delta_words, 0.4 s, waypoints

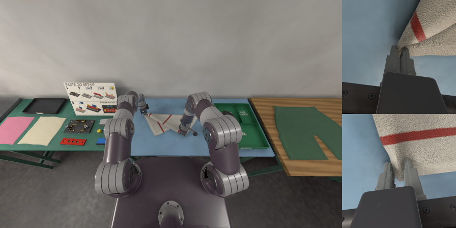R 109 861 395, 3 100 5, 50 -6 86, 19. L -232 844 583, 0 100 7, 25 7 -97, 5. Base. Head 0 56. Camera 876, 0 83 56, 100 0 0

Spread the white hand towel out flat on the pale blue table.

R right 5 down 5 away 8 tipright 1 close 16 L down 1 away 1 tipaway 0 open 2 E500500
